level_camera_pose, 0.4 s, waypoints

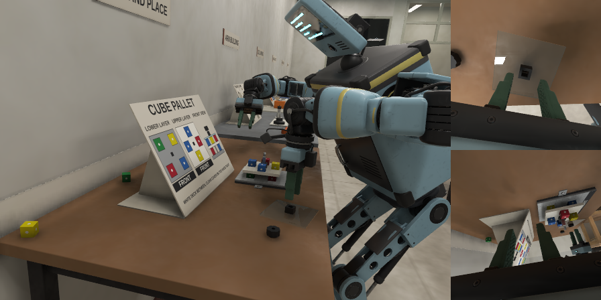R 90 208 1276, -18 72 -67, 96 0 -26, 34. L 189 293 769, -2 100 -2, 51 2 86, 40. Base. Camera 352, 1 24 97, 100 -5 0
R522552569482572433596500474034 L547573442498600498551502586040 B500500500

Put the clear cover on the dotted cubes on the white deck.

L547583442499600498551502586040
